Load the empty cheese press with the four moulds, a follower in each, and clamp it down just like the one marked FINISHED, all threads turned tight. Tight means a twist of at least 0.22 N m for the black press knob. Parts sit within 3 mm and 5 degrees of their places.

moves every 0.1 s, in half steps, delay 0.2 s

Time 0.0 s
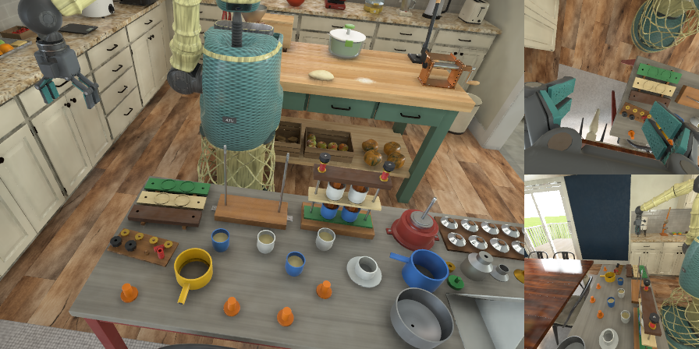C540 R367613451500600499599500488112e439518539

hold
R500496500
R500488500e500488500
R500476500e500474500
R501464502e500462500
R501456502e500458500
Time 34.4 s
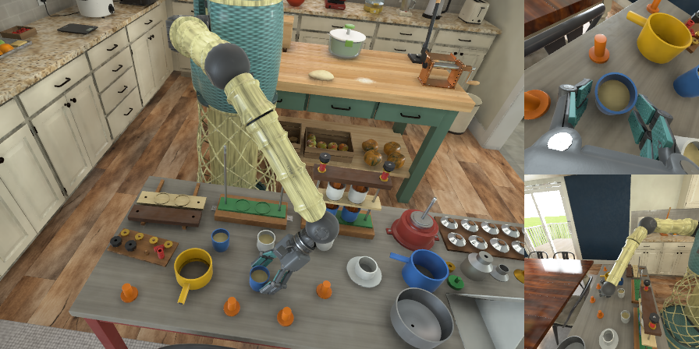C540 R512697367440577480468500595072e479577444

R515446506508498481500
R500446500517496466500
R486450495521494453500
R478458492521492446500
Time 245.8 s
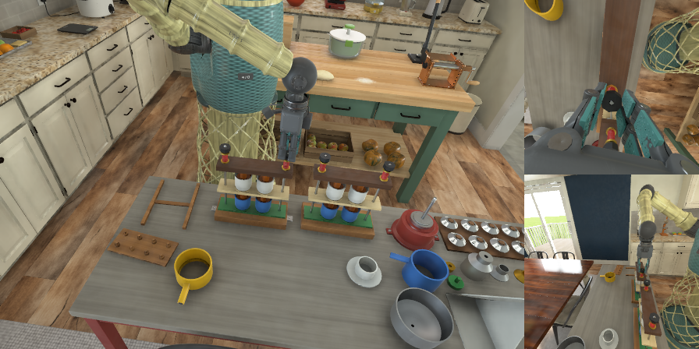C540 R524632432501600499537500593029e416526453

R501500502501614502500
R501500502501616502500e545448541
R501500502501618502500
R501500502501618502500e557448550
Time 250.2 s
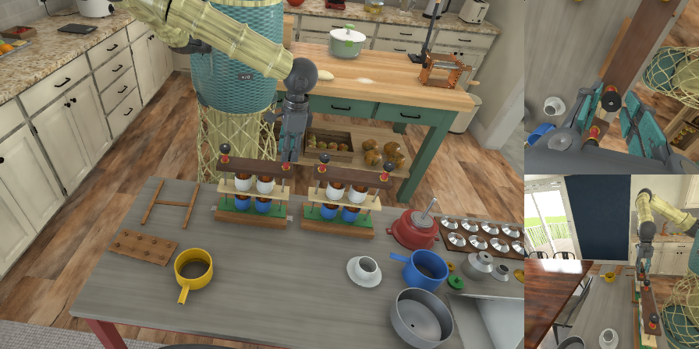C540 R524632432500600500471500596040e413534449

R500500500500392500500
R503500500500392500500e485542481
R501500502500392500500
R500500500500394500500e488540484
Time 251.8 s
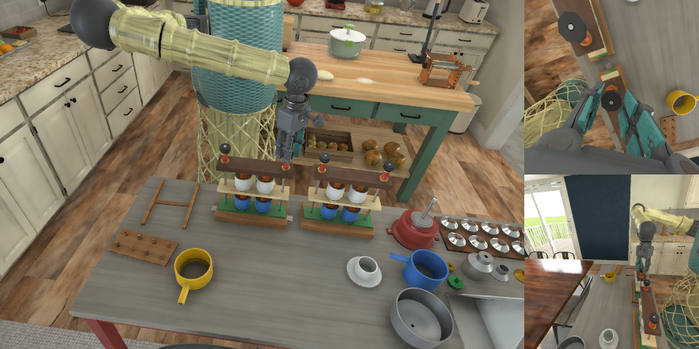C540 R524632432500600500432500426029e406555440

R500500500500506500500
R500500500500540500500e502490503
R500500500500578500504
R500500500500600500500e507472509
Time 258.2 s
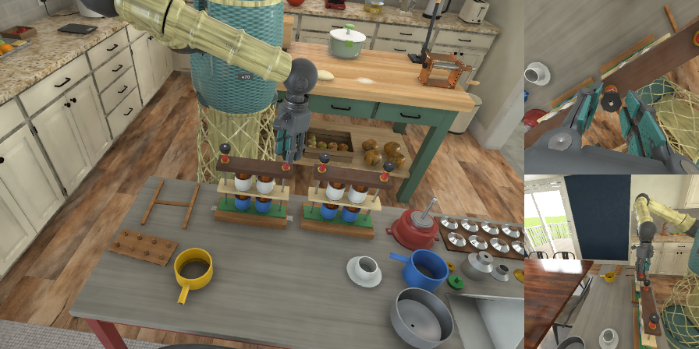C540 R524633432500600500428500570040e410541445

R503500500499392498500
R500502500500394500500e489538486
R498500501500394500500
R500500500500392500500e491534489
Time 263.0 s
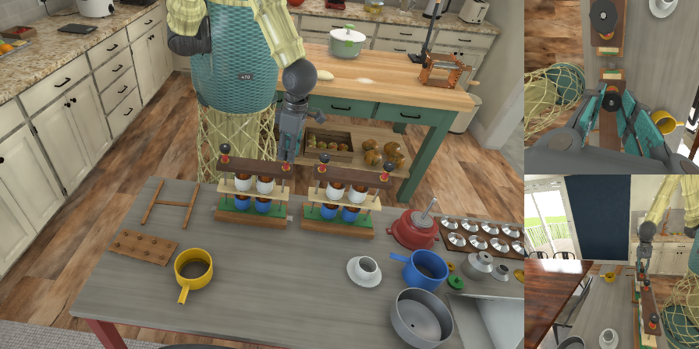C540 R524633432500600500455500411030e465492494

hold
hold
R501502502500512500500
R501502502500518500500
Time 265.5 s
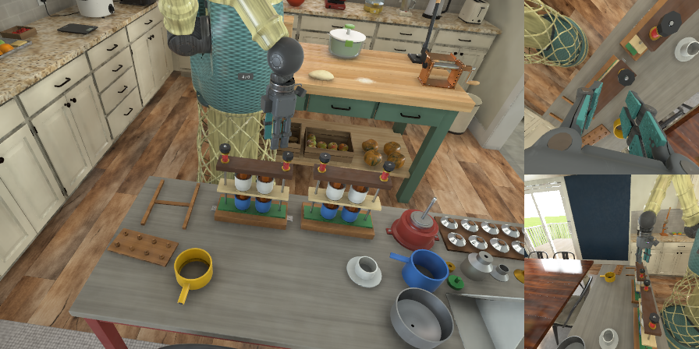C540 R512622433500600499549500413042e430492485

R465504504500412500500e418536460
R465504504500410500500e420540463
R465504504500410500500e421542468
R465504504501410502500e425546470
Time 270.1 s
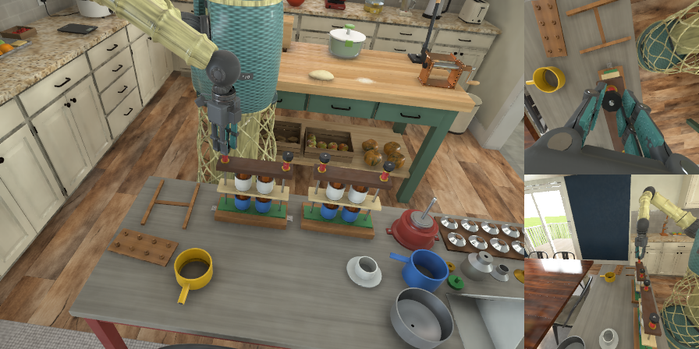C540 R477633437500600501573500568029e376520470

R500500497500616503500
R500500497500616503500e555442531
R502500499498616501500
R502500499498614501500e566440535
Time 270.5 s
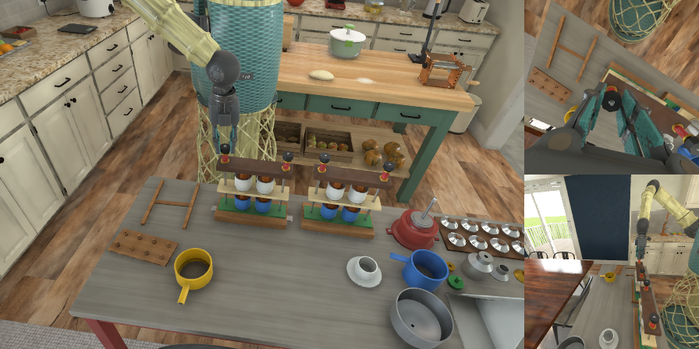C540 R477633437500600501600500492029e385508475

R502500499501614502500
R502500499501616502500e578444541
R502500499500604503500
R502500499500580503500e563462529
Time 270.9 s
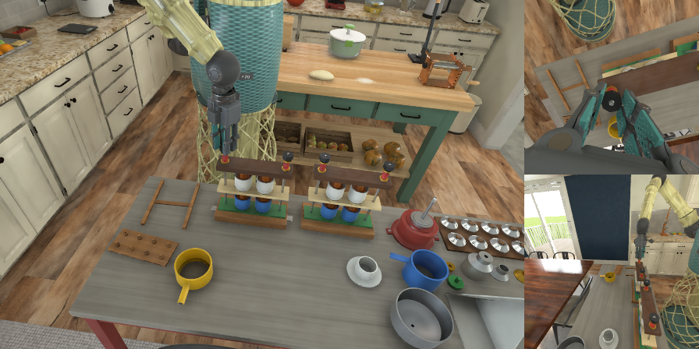C540 R477633437501600501562500422029e399497483

R502500499498562501500
R502500499500556500500
R500500497500544500500e534484517
R502500499498524501500
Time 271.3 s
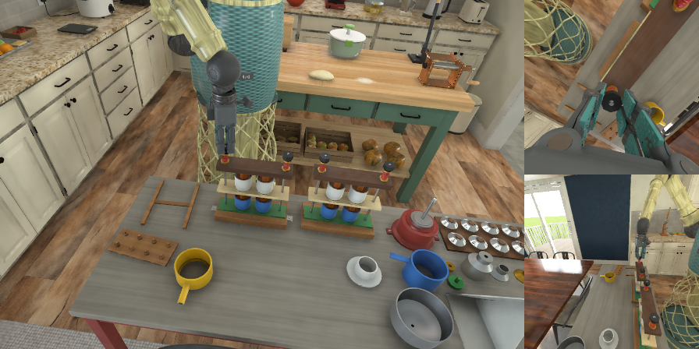C540 R477633437500600500513500401029e410490488

hold
R502500499500506500500
hold
hold
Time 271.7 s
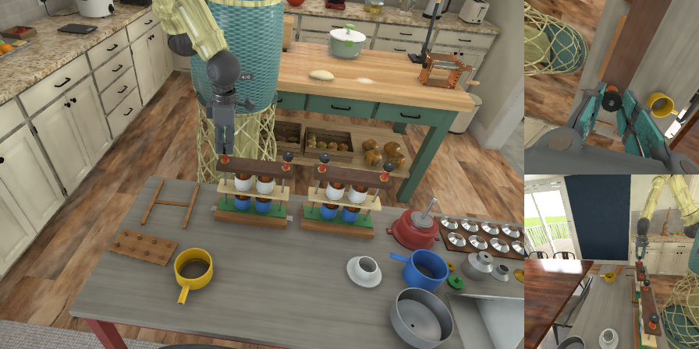C540 R477633437500600500499500400030e412489489

R502500499500504500512
hold
hold
hold
hold
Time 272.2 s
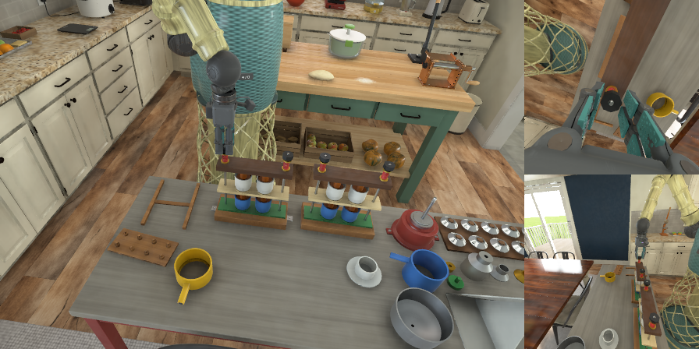C540 R477633437500600500498500400042e413489489

hold
R500488500
R501472502
R500452510500492500500e469488525
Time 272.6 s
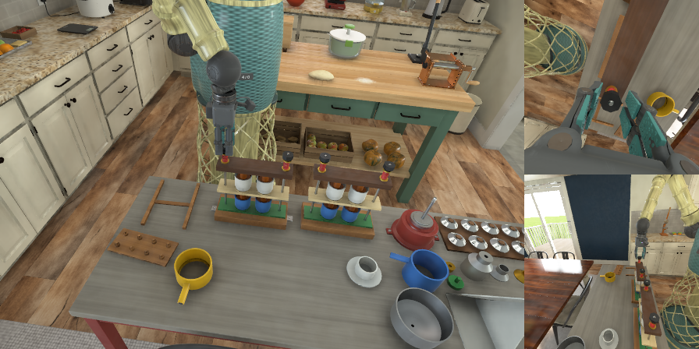C540 R477633437500600500498500400042e412489490

R497440525500484500500e453486534
R492440555500472500500e441482548
R490448584500462500518e438482556
R490456594500460500500e436484558
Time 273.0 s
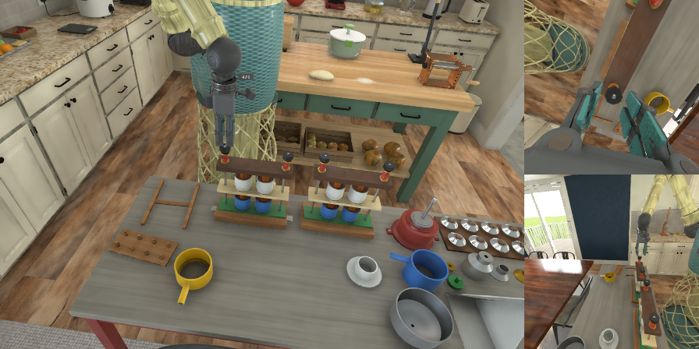C540 R477623440500600500506500400042e404486498

R491462589500464500500e441490551
R493470572501472502500e451494541
R493478556503480500500
R496486536503488500500
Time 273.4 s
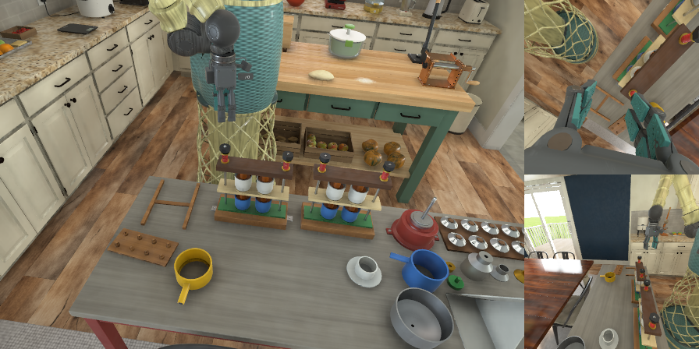C540 R475614459500600499533499405060e392483509

R499490521
hold
R502500503500498500500
hold
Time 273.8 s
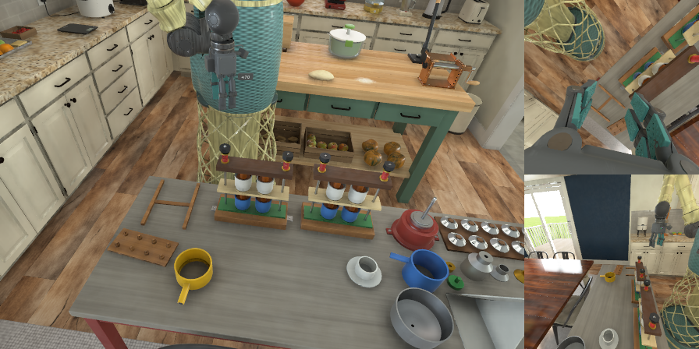C540 R474611466500600500540500408060e389482513

hold
hold
hold
hold
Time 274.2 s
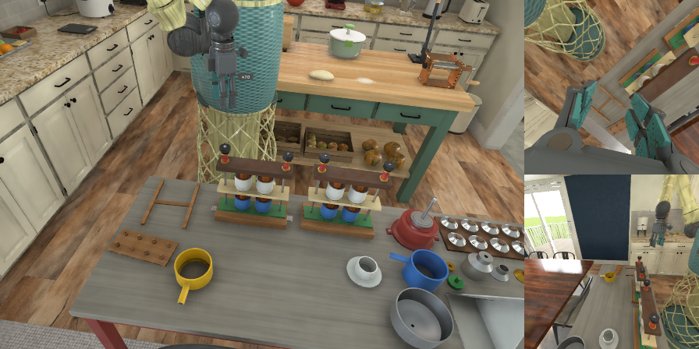C540 R474611466500600500540500409060e388482513

hold
hold
hold
hold
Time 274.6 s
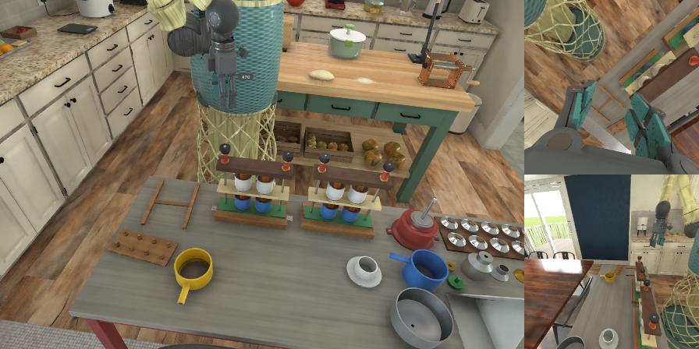C540 R474611466500600500540500409060e388482513

hold
hold
hold
hold
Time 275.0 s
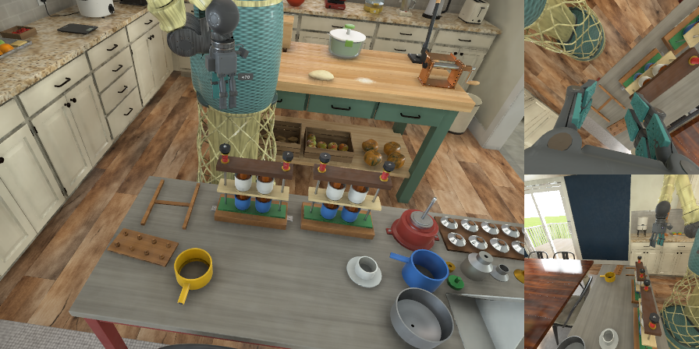C540 R474611466500600500540500409060e388482513

done
